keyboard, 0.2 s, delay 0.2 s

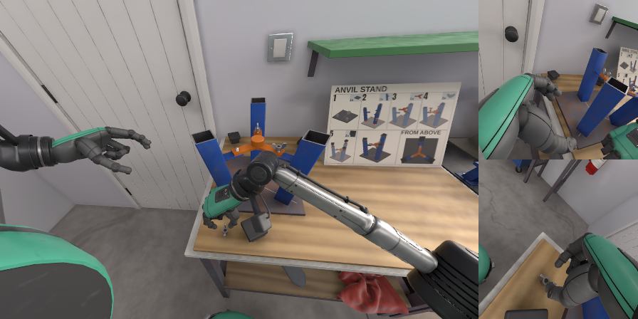R -69 413 212, -1 100 1, -100 -1 -4, 16, tips 15 25 124, 15 69 125, 6 43 74, -10 40 66, -22 39 60. L -264 228 299, 82 58 -3, -11 11 -99, 72, tips 15 -4 124, 23 -90 125, 7 -90 126, -10 -40 66, -22 -39 59. Base. Head 21 32. Camera 474, -4 65 76, 100 6 0

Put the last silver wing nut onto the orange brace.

R> d3 f13 x1
